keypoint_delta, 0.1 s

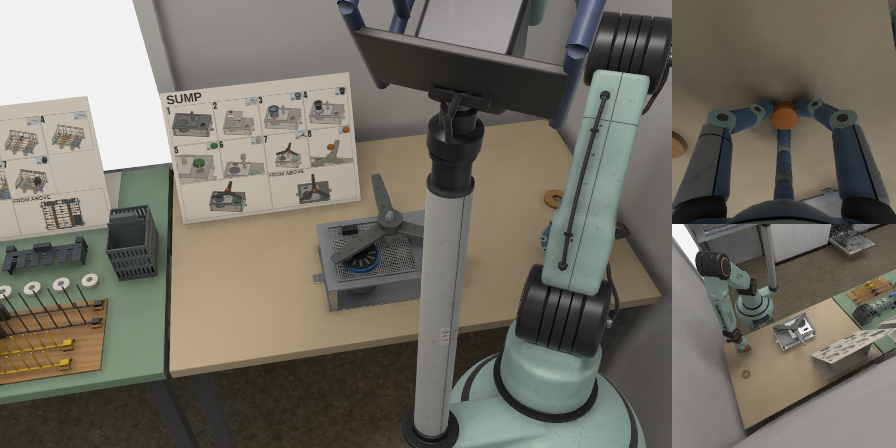R 466 1050 860, 0 100 0, -83 0 -55, 29, tips 0 -22 147, 20 11 147, -18 10 147. Base. Camera 1066, -2 74 68, 100 2 0

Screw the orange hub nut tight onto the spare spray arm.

R500500500487500491514500509t500507497i490494495m510494495 B500500500
